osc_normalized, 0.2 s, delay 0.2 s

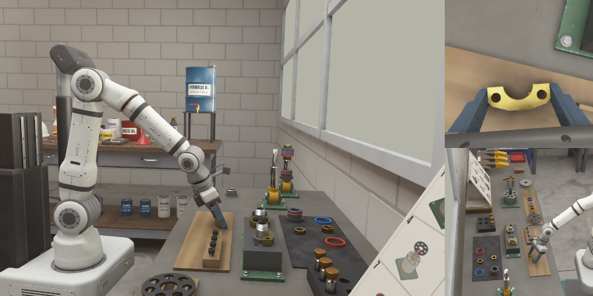R 499 93 26, 39 19 -90, 43 -90 0, 72. Base. Camera 679 -957 397, -16 98 -13, 99 17 2

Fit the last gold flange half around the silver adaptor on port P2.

[0.000, -0.006, 0.094, -0.001, 0.001, -0.013, -0.11, 0.000, 0.000, 0.000]
